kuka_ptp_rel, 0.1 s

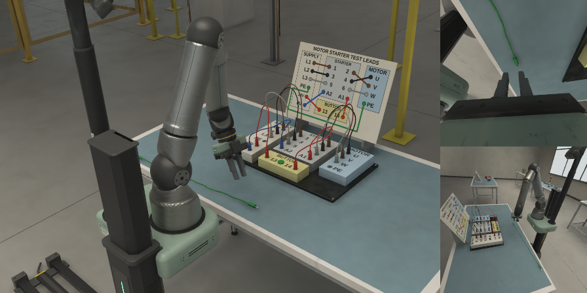R joints 8 21 31 139 -46 50 -18, 331 19 947, -8 -44 -89, 99 -17 0, 20. Torso joints 565. Base. Camera -710 -1002 1888, 60 63 -49, 70 -71 -7

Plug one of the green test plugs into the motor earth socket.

PTP_REL {A1 -2.01, A2 1.49, A3 -0.65, A4 0.52, A5 -3.40, A6 0.54, A7 2.00}
